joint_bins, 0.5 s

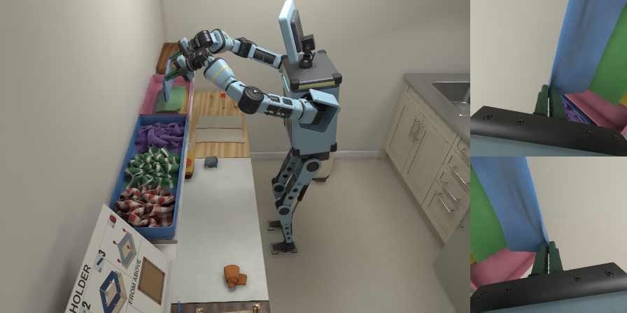R joints 115 16 -77 62 52 -70 -41, 710 -123 612, 87 0 -49, 49 -2 87, 5. L joints 115 15 -78 61 51 -70 -41, 709 109 612, 88 -1 -48, -48 0 -88, 5. Torso joints 514. Base. Camera 463 1659 1348, -4 -78 -62, -100 4 2

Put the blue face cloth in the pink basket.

121 115 127 98 121 150 119 14 122 115 127 97 121 150 118 15 128 128 128 128
